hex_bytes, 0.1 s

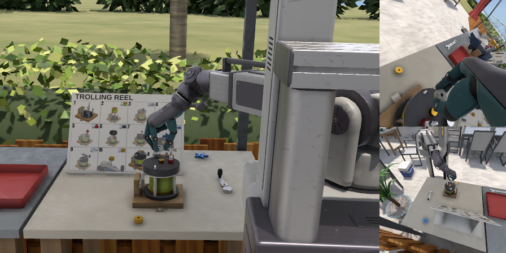R -77 433 1220, -4 100 6, -96 -2 -29, 17, tips 15 30 121, 23 60 122, 7 63 123, -8 29 64, -17 31 56. Base. Camera 621, 1 29 96, 100 -3 0

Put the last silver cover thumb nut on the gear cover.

81A82287B8198177DCFAC800800800800800800800800800800800800800800800800800800
